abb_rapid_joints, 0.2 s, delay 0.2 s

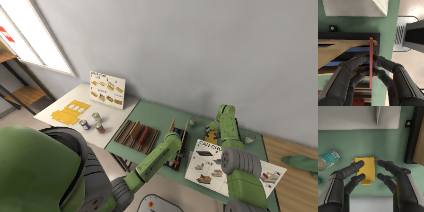R joints -3 30 39 17 147 104 60, 636 -167 128, 0 0 -100, -1 100 0, 29, tips 18 -22 147, 18 23 147, -18 22 147, -18 -22 146. L joints -24 -32 57 74 42 -121 65, 378 64 89, 1 0 -100, -100 1 -1, 0, tips 18 8 146, 18 -8 146, -18 -8 146, -18 8 146. Torso joints 825. Base. Camera 108 30 872, 64 26 -73, 37 -93 0
T_ROB_R: MoveAbsJ [-3.3,29.7,39.0,17.5,147.0,104.3,59.9], vmax, fine, tool0;
T_ROB_R: g_MoveTo 29.2;
T_ROB_R: Set_thumb [18.3,-22.5,147.0];
T_ROB_R: Set_index [18.4,22.7,147.0];
T_ROB_R: Set_middle [-18.4,22.2,147.0];
T_ROB_R: Set_ring [-18.4,-22.1,146.4];
T_ROB_L: MoveAbsJ [-24.4,-32.0,56.9,73.8,41.5,-121.3,65.3], vmax, fine, tool0;
T_ROB_L: g_MoveTo 0.0;
T_ROB_L: Set_thumb [18.4,7.6,145.8];
T_ROB_L: Set_index [18.4,-8.4,146.2];
T_ROB_L: Set_middle [-18.4,-7.9,146.2];
T_ROB_L: Set_ring [-18.4,8.0,145.8];
Set_torso [824.7];
Set_base [0.0,0.0,0.0];

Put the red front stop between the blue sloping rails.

T_ROB_R: MoveAbsJ [-3.3,29.8,38.9,17.5,147.0,104.3,60.0], vmax, fine, tool0;
T_ROB_R: g_MoveTo 29.3;
T_ROB_R: Set_thumb [18.3,-21.8,147.2];
T_ROB_R: Set_index [18.4,22.8,146.9];
T_ROB_R: Set_middle [-18.4,22.4,147.0];
T_ROB_R: Set_ring [-18.4,-22.2,146.3];
T_ROB_L: MoveAbsJ [-24.4,-31.3,55.3,73.3,40.3,-119.1,64.0], vmax, fine, tool0;
T_ROB_L: Set_thumb [18.4,-8.9,136.7];
T_ROB_L: Set_index [18.4,15.6,133.2];
T_ROB_L: Set_middle [-18.4,20.2,130.2];
T_ROB_L: Set_ring [-18.4,-15.0,133.8];
Set_base [0.0,0.1,0.0];
